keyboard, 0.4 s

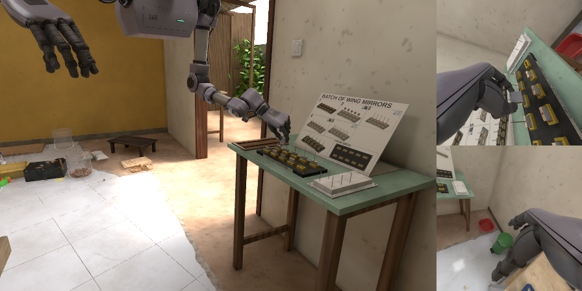R -293 9 523, 7 98 17, 89 1 -46, 96, tips 15 -12 123, 26 105 124, 5 106 125, -16 106 122, -40 102 103. L 283 297 1044, 49 85 21, -56 13 82, 10, tips 15 -29 124, 22 -63 126, 5 -45 62, -12 -42 56, -28 -40 51. Base. Camera 384, 0 30 95, 100 -1 0

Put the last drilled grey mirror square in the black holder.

L> d29 f15 s90 i6 q1 l14 x10
